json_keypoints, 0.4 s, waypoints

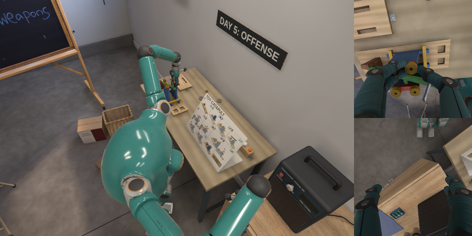R 453 -239 339, 0 0 -100, 0 100 0, 126, tips 0 -75 146, 12 74 147, -12 74 147. L 69 697 178, -2 3 -100, 41 -91 -4, 18, tips 0 16 145, 12 -19 146, -12 -18 146. Base. Camera 242 -544 1204, -9 66 -75, 99 12 -1
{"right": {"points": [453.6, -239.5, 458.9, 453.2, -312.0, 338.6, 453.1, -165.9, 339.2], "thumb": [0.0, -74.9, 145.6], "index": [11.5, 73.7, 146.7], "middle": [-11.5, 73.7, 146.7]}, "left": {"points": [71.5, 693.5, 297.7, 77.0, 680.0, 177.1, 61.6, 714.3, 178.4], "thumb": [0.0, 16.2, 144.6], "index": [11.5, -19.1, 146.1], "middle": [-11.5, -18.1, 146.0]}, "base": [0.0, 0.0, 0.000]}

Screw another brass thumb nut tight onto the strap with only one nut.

{"right": {"points": [453.6, -239.5, 458.7, 453.2, -312.1, 338.4, 453.1, -166.0, 338.9], "middle": [-11.5, 73.6, 146.8]}, "left": {"points": [69.1, 692.3, 298.1, 69.3, 685.2, 177.7, 67.5, 708.0, 178.6], "thumb": [0.0, 11.2, 142.7], "index": [11.5, -14.3, 144.5], "middle": [-11.5, -13.2, 144.8]}}
